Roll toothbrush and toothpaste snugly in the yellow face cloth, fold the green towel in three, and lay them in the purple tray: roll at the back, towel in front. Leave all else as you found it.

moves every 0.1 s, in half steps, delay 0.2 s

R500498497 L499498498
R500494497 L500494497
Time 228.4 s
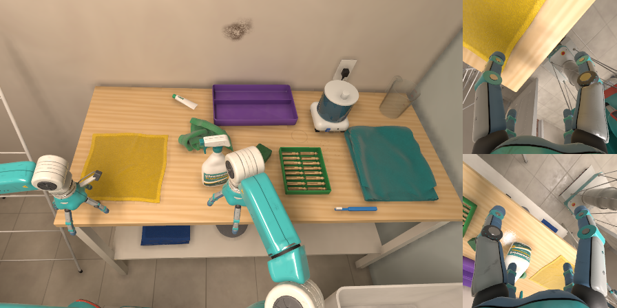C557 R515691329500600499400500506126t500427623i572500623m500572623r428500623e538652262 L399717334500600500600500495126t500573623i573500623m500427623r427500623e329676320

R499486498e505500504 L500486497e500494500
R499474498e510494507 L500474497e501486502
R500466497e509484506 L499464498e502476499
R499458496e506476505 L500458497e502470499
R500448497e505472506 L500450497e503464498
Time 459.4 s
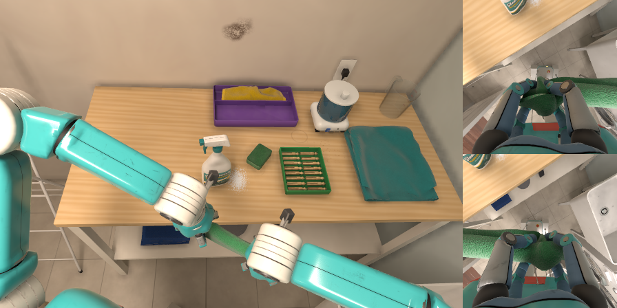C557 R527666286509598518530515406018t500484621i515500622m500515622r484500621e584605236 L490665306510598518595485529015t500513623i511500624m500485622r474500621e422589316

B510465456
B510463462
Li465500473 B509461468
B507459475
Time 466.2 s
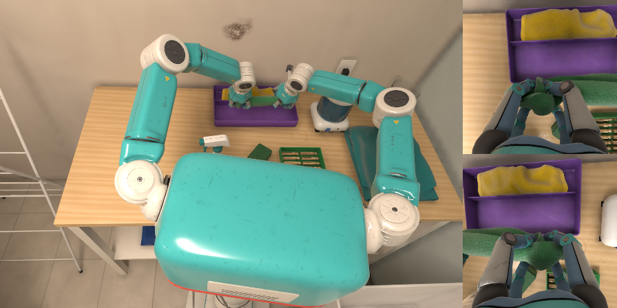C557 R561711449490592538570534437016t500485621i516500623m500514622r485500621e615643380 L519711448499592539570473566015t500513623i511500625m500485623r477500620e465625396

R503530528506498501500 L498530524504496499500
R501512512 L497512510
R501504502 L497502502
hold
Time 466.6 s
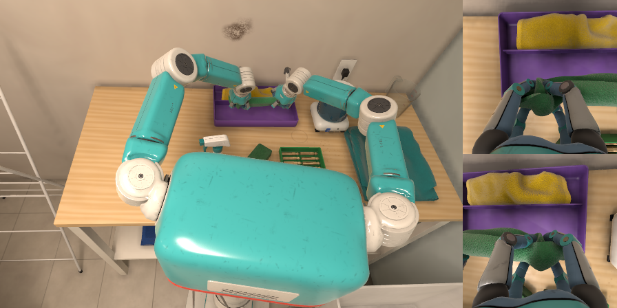C557 R561721458488591540571536440016t500485621i516500623m500514622r485500621e610652381 L519720456499591541568471567015t500513623i511500625m500485623r477500620e469635398

Li464500472
R502502499 L497500500
R500510500 L497508500
R501520504 L497520502
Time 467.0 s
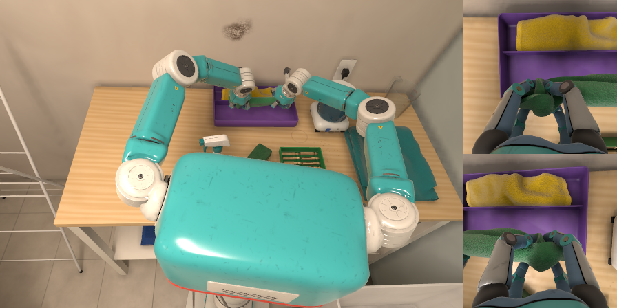C557 R561722459488590541571537440016t500485621i516500623m500514621r485500621e609653381 L520721457499591542568470567015t500513623i511500625m500485623r477500620e470636398

R499538508503498500500 L496536508503500500500
R500552513504500499500 L495550514
R500554510 L496552511503498500500
R500552507 L498550507
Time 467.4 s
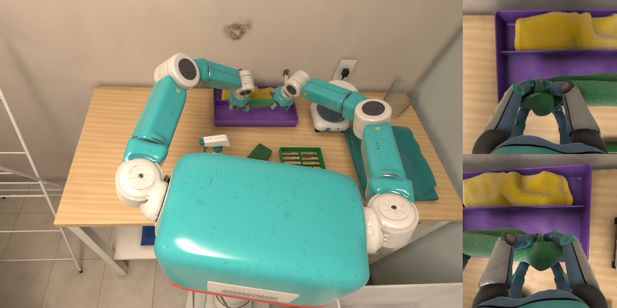C557 R561726460488590542571537440016t500485621i516500623m500514621r485500621e607656381 L519726458499591542568470567015t500513623i511500625m500485623r477500620e471640398

R501546502 L497544502
R500538500 L497538500
R502528499 L496526501
R500518500 L496516501
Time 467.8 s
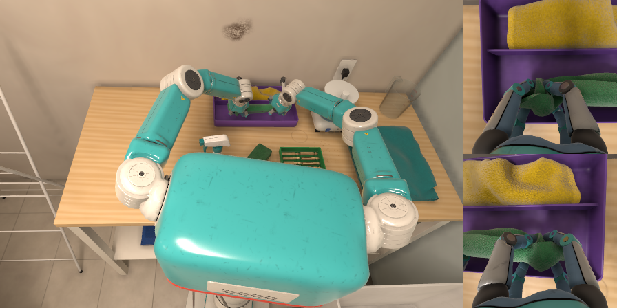C557 R561737462488590542571537440016t500485621i516500623m500514621r485500621e602664381 L519737460498590543568469567015t500513623i511500625m500485623r477500620e473649398

R502510499 L497508500
hold
L496498498
hold
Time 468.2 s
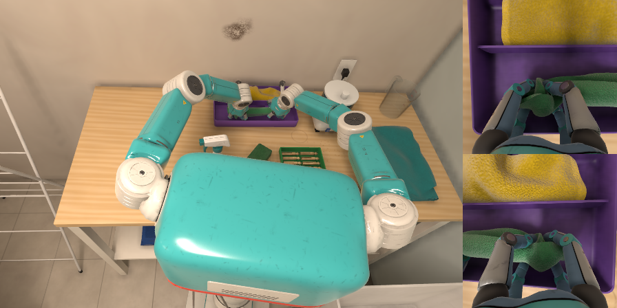C557 R561741463488590542571537440016t500485621i516500623m500514621r485500621e600667380 L519741461498590543568469567015t500513623i511500625m500485623r477500620e474653398

hold
R500498497i470500480r525500484 Lt500477486i465500473m500532478r516500492
R502496499t500505496i482500489m500485491r514500492 L496496501t500490493i479500485m500519488r508500497
Rt500484502i510500500m500512501r488500501 Lt500515500i510500498m500490499r489500502
Rt500469503i530500501m500532502r469500502 L497496500t500531501i534500499m500469501r476500504
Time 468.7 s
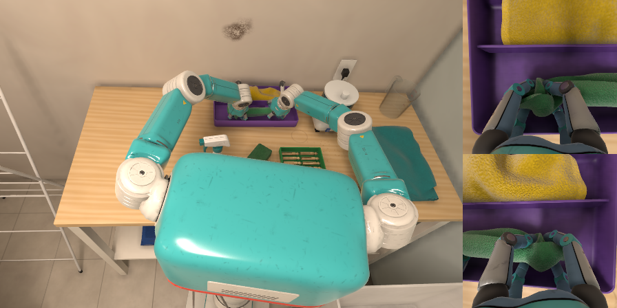C557 R561741462488590542571538440016t500485621i516500623m500514622r485500621e600667380 L519741460498590543568469567015t500513623i511500625m500485623r477500620e474653398

Rt500469502i532500500m500535501r467500501 L499496498t500535500i538500498m500467500r475500503
R496498498t500479500i528500498m500529499r474500500 L500494500i535500497m500471499r479500501
R497496500t500493499i512500498m500512499r489500499 Lt500509499i515500498m500488499r486500499
R499494498i502500500m500505500r497500500 L499494498i503500500m500497500r495500499
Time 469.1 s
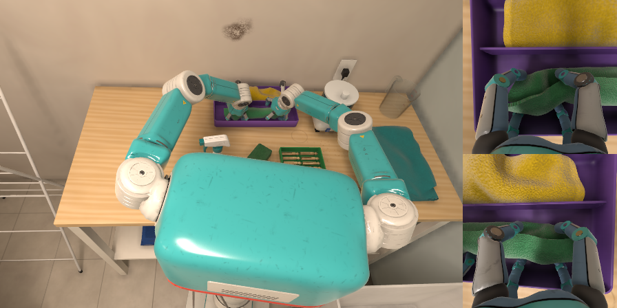C557 R562741463488590543571538441075t500454624i543500624m500543624r457500623e600667380 L519741461498590543567469567074t500545624i542500624m500457624r455500624e474653398

R499494498t500501500m500501500r501500500 L499494498m500502500r501500499
R500492500t500501500m500499500 L500492500r503500500
R500492500i499500500m500498500 L500492500r503500500
R502492499 L497492500i499500500
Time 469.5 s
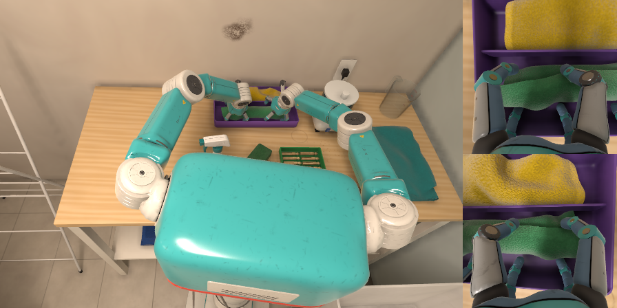C557 R561741463488590543571538441087t500451623i550500623m500551623r451500623e600667381 L519740461498590543567469567086t500549623i550500623m500450623r448500623e474652398

R502492499 L497492500r502500500
R503492500 L497492500
R503492500498500501500 L497492500498500501500
R503490500 L497490500
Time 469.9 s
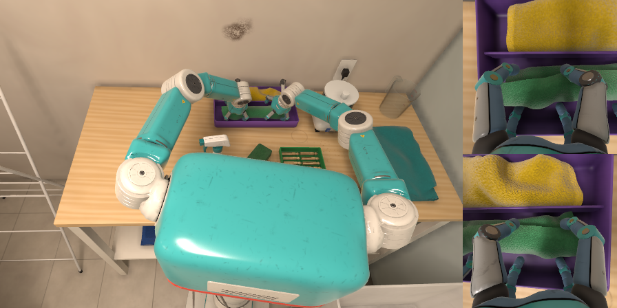C557 R562740463488590543571538441085t500451623i549500623m500549623r451500623e600666381 L518739462498590543568469567085t500549623i549500623m500451623r451500623e474652398

R502490499 L497490500
R504484499499500498500 L496486498499500498500
R505470496 L495470496
R508454494497500500500 L491452494497500500500
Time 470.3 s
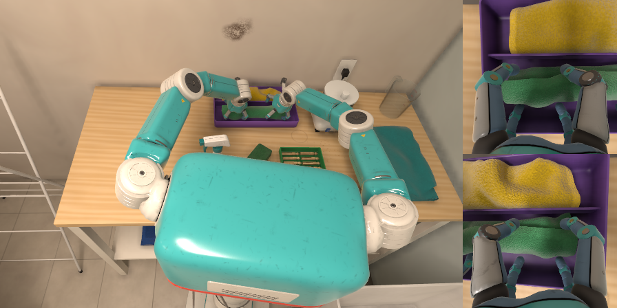C557 R562738464488590542571537440085t500451623i549500623m500549623r451500623e600666381 L518738462498590542568470567085t500549623i549500623m500451623r451500623e473651398

R510440490 L491438489e483446501
R511430484496500501500 L492430483496500501500e482442499
R508424474493498500500 L495424474492500499500e478440497
R504422466490498500500 L497424467489500499500
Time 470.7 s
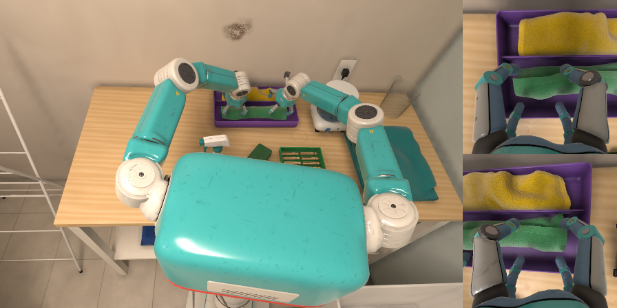C557 R564730463488591541571536440085t500451623i549500623m500549623r451500623e605660381 L516729461498591541568471568085t500549623i549500623m500451623r451500623e470643398

R501436469492500499500 L498438471492500499500
R500456477494500499500 L501456479494500499500
R500478487 L500476487
R499492496497500500500 L501492494498500501500
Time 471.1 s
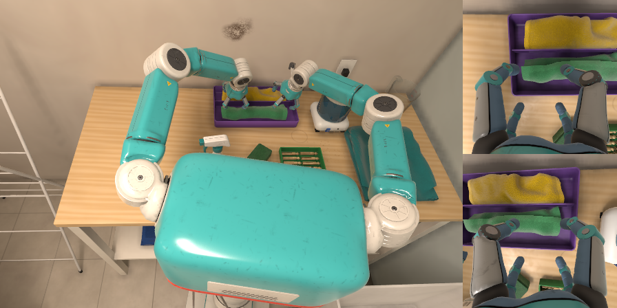C557 R565715457488593535572533438085t500451623i549500623m500549623r451500623e612649381 L516714455499593536567474569085t500549623i549500623m500451623r451500623e465631397

L499498498
hold
R500498500 L500498500
R496506505506500498500 L502506506506500501500
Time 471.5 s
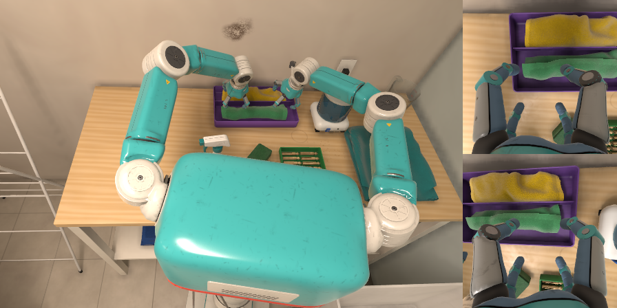C557 R565713456488594533572531438085t500451623i549500623m500549623r451500623e613647380 L516712454498594534568476570085t500549623i549500623m500451623r451500623e464629397

R489516511512502496500 L503516513511500501500
R477532523521502494500 L507532525518502501500
R470544533527504492500 L510546536526502501500
R470554536528504491500 L511554537528500501500
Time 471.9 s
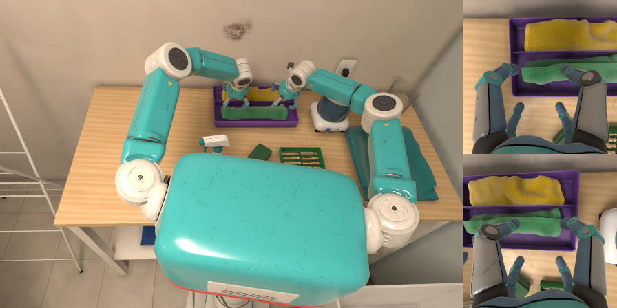C557 R564715457490592537572533439085t500451623i549500623m500549623r451500623e611648381 L516714455498593538568474569085t500549623i549500623m500451623r451500623e466630397

R473554533527504492500 L510552536527500499500
R481548525519502495500 L508548527520500500500
R489542516510502497500 L503544518510500500500
R494536512 L501536512
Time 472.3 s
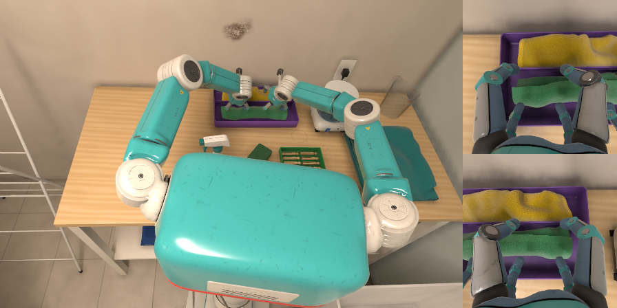C557 R558726466496584555572540444085t500451623i549500623m500549623r451500623e601656382 L518725464498584555568461562085t500549623i549500623m500451623r451500623e473639398

R497530512 L499528511
R499520511 L499520511
R500514510 L499516511
R499508508 L500508507
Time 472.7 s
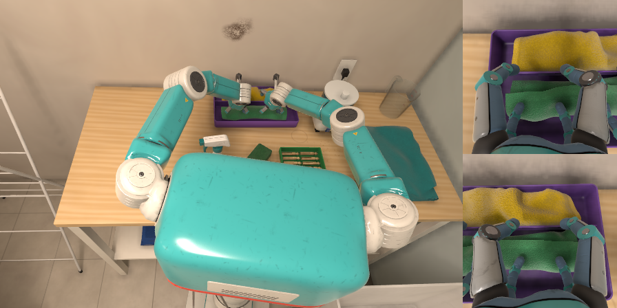C557 R556734469498581558573541445085t500451623i549500623m500549623r451500623e594664381 L519734468498581558568459560085t500549623i549500623m500451623r451500623e476648397

R499504506 L500506503
L498502501
hold
Lr499500501
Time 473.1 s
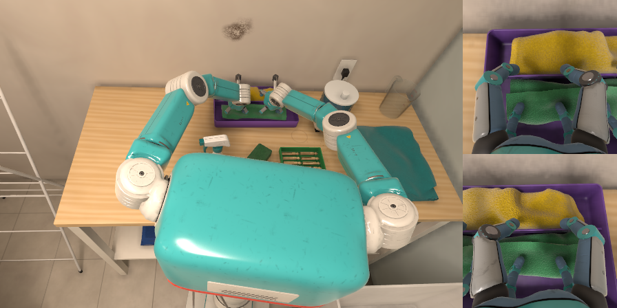C557 R556737471498581558573541445085t500451623i549500623m500549623r451500623e589667380 L519736470498581558568459560084t500549623i549500623m500452623r452500623e476652397

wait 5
Lm500499501
hold
hold
R500500500 L500500500r498500500
R498502501
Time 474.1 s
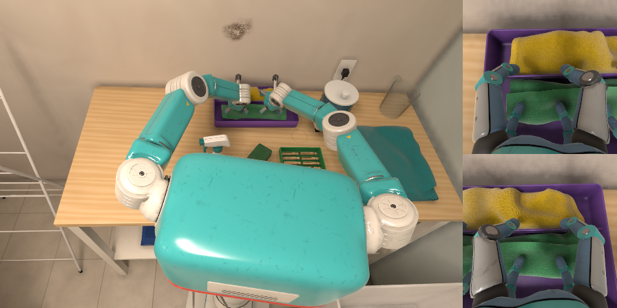C557 R556737471498581558573541445085t500451623i549500623m500549623r451500623e589668380 L519736470498581558568459560084t500549623i549500623m500451623r452500624e476652397

R497504500 L501502502
R497504500 L501504502r498500499
R497504502 L501504502m500499500
L500504500
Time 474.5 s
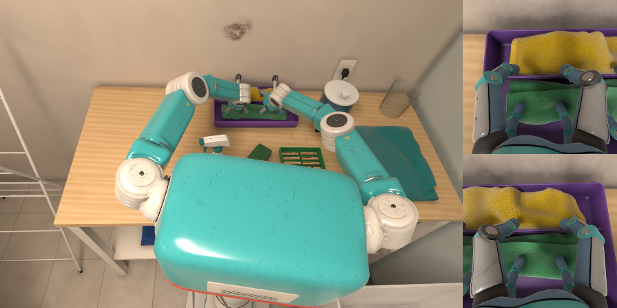C557 R556738472498581558573541445085t500451623i549500623m500549623r451500623e588668380 L519737470498581558568459560085t500549623i549500623m500451624r452500623e477652397

L500504500r498500500
hold
R500500500 Lm500499500
Rr499500501 Lr498500501
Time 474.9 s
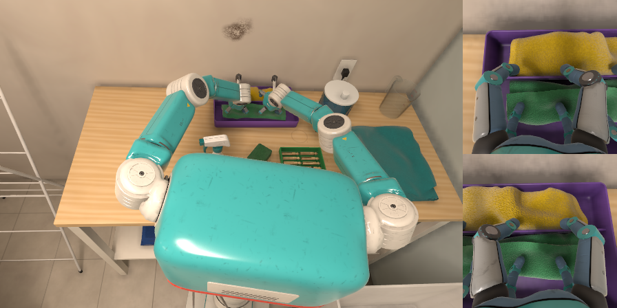C557 R556739472498581558573541445084t500451623i549500623m500549623r452500623e586670380 L519737471498581558568459560084t500549623i549500623m500452623r451500622e477653397

hold
Rr498500501
R499498496r498500500 L499504496m500499500
R501500492 L498502491
R500500487 L499502486
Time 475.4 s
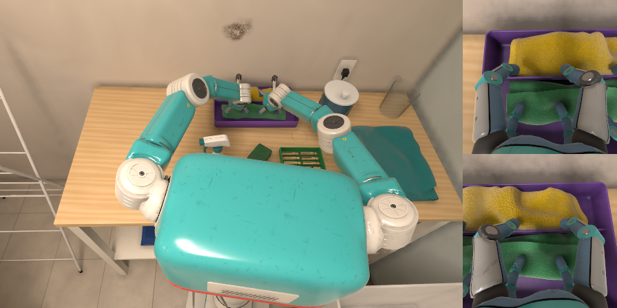C557 R556739472498581558573541445084t500451623i549500623m500549623r452500624e586670380 L519737471498581558568459560084t500549623i549500623m500452623r451500623e477653397

R499498483 L499500483m500497500
R501492482r497500500 L501494482
R501484484 L501488484
R501472489r497500500 L499476488m500496500
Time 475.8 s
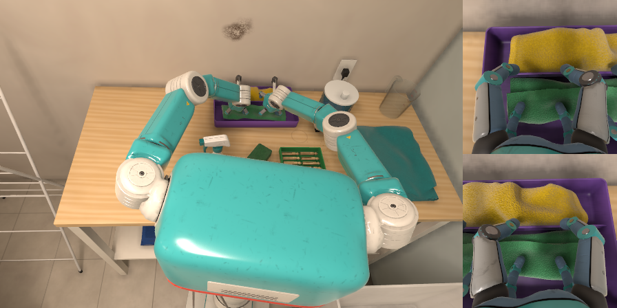C557 R556739470498581558573541445084t500451623i549500623m500548623r453500623e590668380 L519737469498581558568459560083t500549623i549500623m500453623r451500623e476651397

R503458490 L497462490500500500500r501500500
R507440487494500499500r501500500 L497444487496500501500e492448499
R513426480489500499500 L497430480490500500500m500501500
R516416475487500500500e535432503 L496418475486500498500
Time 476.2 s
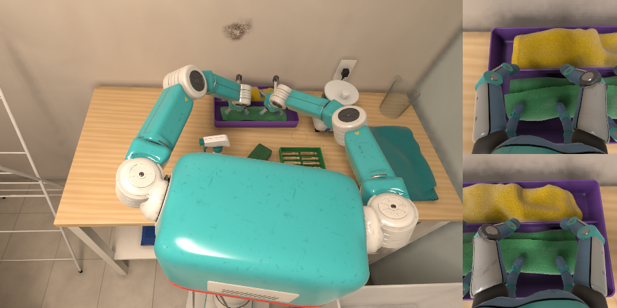C557 R556734467498581558573541445084t500451623i549500623m500548623r450500623e596662382 L519732466498581558568459560086t500549623i549500623m500450623r450500623e475646398

R518416474484500499500 L495418474484500499500
R514434479487498500500 L496434478487500500500m500501500
R509456486490498500500 L498456484490500500500
R504476492 L500478493
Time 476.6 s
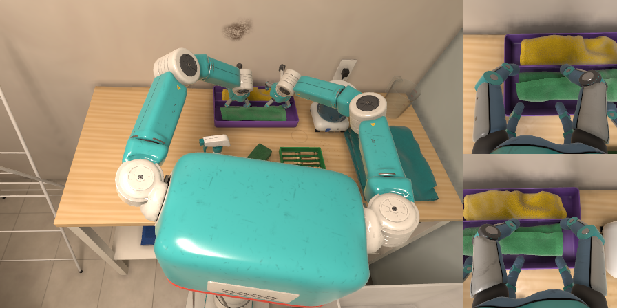C557 R560717463499586551573536441084t500451623i549500623m500548623r451500623e604649382 L518717461498586550568464564085t500549623i549500623m500450623r451500623e470632397

L499490498
hold
hold
hold
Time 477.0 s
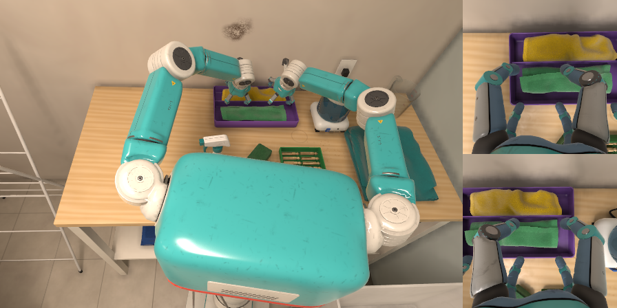C557 R561712461498588547573533440084t500451623i549500623m500548623r451500623e606645382 L518711460498589546568467565085t500549623i549500623m500451623r451500623e468629396

hold
hold
hold
hold
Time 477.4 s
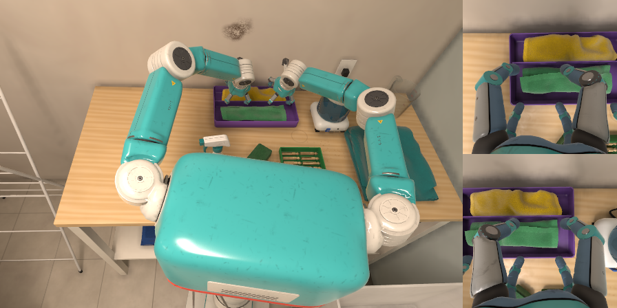C557 R561712461498588547573533440084t500451623i549500623m500548623r451500623e606645382 L518711460498588547568467565085t500549623i549500623m500451623r451500623e468629396

hold
hold
hold
hold
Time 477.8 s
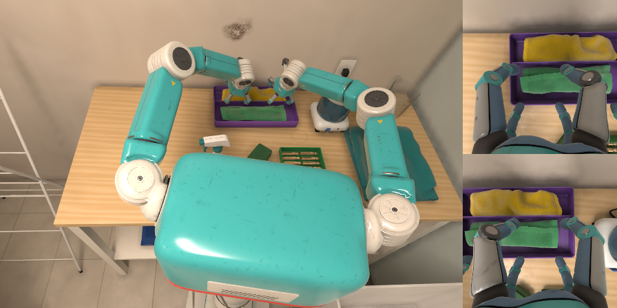C557 R561712461498588547573533440084t500451623i549500623m500548623r451500623e606645382 L518711460498588547568467565085t500549623i549500623m500451623r451500623e468629396

done
